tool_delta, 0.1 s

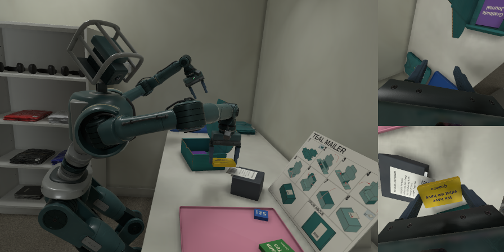R 166 386 953, -1 100 -2, -99 -1 -11, 92. L 80 185 1473, 48 87 13, -84 50 -23, 64. Base. Camera 502, 2 25 97, 100 -7 0

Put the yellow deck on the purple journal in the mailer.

R445511498501499496495 L500500499 B500500500
